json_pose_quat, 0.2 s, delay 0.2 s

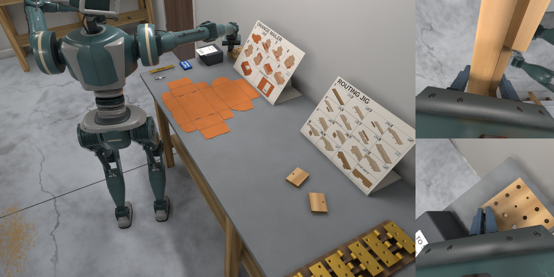R 538 -669 48, 49 -6 -87, -11 -99 1, 6. L 481 63 177, 0 0 -100, -100 -7 0, 58. Base. Camera -1276 -325 1064, 71 -7 -70, -12 -99 -2
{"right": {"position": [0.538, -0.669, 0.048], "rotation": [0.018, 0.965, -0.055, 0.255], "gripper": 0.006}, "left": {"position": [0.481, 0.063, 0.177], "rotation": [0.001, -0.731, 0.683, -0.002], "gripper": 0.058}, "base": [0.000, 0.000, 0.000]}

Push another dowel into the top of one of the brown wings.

{"right": {"position": [0.537, -0.669, 0.061], "rotation": [0.019, 0.965, -0.055, 0.256], "gripper": 0.000}, "left": {"position": [0.481, 0.062, 0.179], "rotation": [-0.001, -0.731, 0.683, -0.003], "gripper": 0.018}}
